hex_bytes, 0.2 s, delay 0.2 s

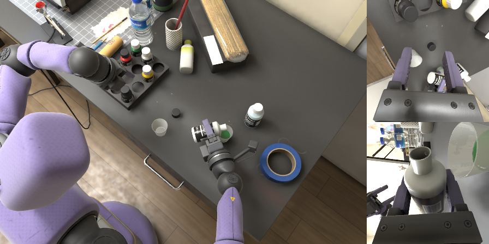R 72 854 360, -26 20 94, 25 96 -14, 43. L -158 755 455, 30 91 29, 74 -41 53, 42. Camera 920, 0 91 41, 100 0 0

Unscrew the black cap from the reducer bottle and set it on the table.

7FB7FC7FE8057FF807748800800800800800800615
